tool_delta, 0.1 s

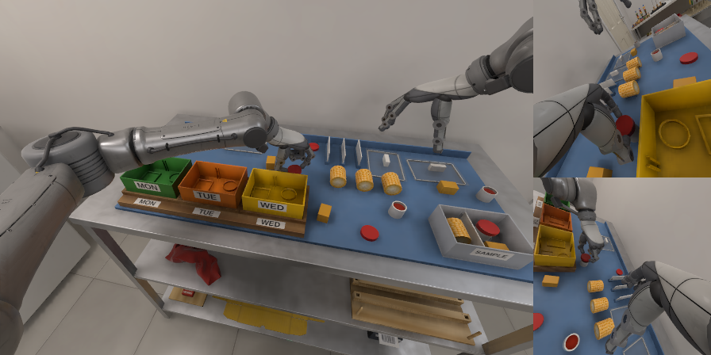R 323 281 450, 0 100 0, -58 0 82, 104, tips 9 -10 133, 25 112 135, 6 113 135, -11 113 131. L 81 435 514, 10 99 3, -95 10 -31, 23, tips 15 -23 122, 17 -76 123, 7 -47 73, -11 -45 65. Base. Head 0 42. Camera 495, 0 67 74, 100 0 0

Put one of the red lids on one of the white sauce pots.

R500500500500500500500t500500500i500500500m500500500r500500500 L500500501503500500485t500497500i500503499m500500500r500500500 B500500500
